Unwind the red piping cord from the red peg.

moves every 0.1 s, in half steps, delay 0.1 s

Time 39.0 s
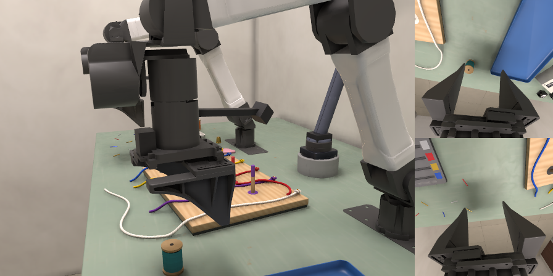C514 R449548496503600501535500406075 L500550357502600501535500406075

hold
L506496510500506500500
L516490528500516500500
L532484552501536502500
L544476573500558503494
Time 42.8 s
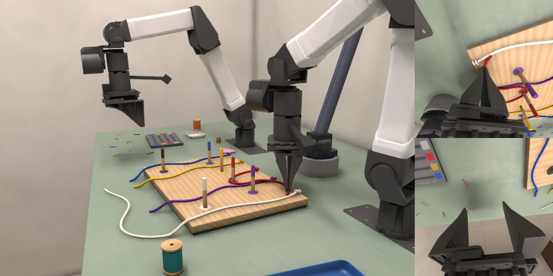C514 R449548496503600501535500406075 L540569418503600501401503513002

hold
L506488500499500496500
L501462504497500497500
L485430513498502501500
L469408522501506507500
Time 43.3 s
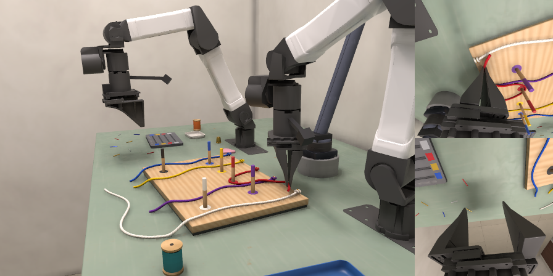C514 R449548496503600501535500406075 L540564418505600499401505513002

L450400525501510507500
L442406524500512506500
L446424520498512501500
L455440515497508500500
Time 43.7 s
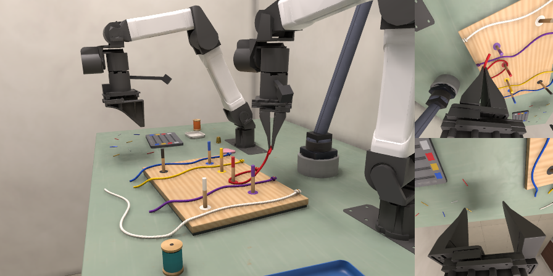C514 R449548496503600501535500406075 L528544424500600500402500521002

L470464508
hold
L497498500500502500500
hold
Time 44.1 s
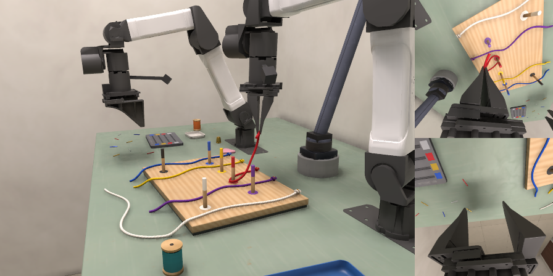C514 R449548496503600501535500406075 L525540425500600500403500523002

hold
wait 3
L474490494504504507500
L445482489506508513500
L418476491507514518500
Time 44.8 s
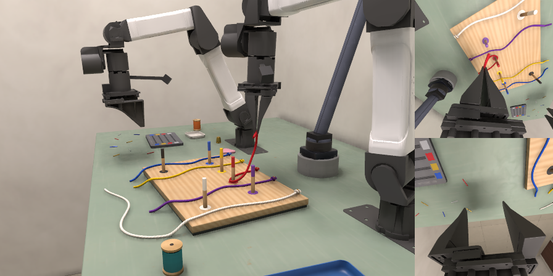C514 R449548496503600501535500406075 L522539424498600501403497524002

L401472501507518520500
L392474519507522523500
L395478538507526523500
L405470553507528523500
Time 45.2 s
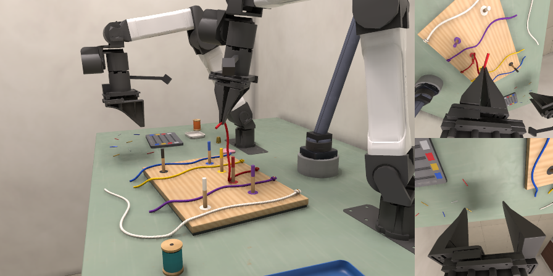C514 R449548496503600501535500406075 L503534426484598508408482536002

L416462559507528526500
L427472547507522526500
L435494532503520521500
L437528512496520514500
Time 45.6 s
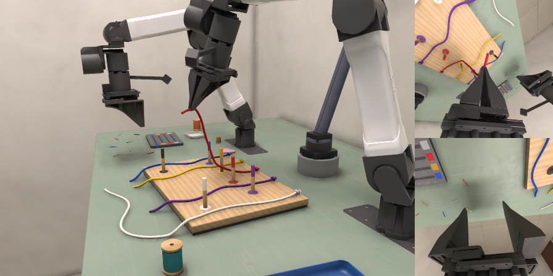C514 R449548496503600501535500406075 L487528436470594516420466549002

L435556495490522506500
L435578477486520502500
L438590471485520497500
L448602474486516493500
